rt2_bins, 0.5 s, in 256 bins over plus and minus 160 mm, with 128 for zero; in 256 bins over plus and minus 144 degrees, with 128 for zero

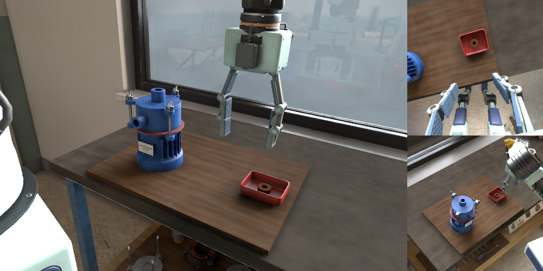R 465 18 204, 0 1 -100, 27 -96 0, 80. Base. Camera 58 -273 423, 64 64 -42, 72 -69 4

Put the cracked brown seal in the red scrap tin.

1 128 128 128 128 128 128 106 128 128 128
